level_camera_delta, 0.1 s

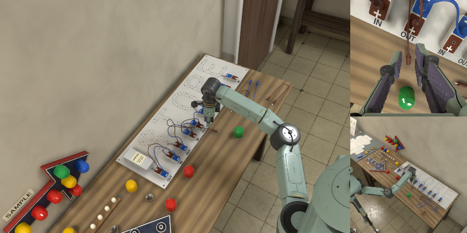R 62 1218 931, -4 100 3, 15 -2 99, 22. Base. Camera 2102, -7 78 62, 100 8 0

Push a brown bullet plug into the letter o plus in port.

R518510496496492496500 B500500500
